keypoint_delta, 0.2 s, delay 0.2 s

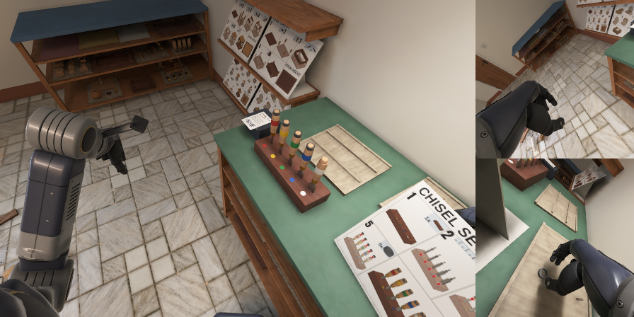R 629 648 261, 0 100 0, -38 0 93, 34, tips 15 22 124, 24 71 125, 7 71 125, -10 40 66, -22 39 60. L -290 443 363, 0 100 0, 38 0 -92, 17, tips 15 -25 125, 15 -69 126, 6 -43 74, -10 -41 66, -21 -39 59. Base. Camera 715, 0 76 65, 100 0 0

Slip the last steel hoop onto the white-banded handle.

R500527500499500503502500495t500500500i500500500m500500500r500500500l500500500 L500500500t500501500i500500500m500500500r500500500l500500500 B500500500
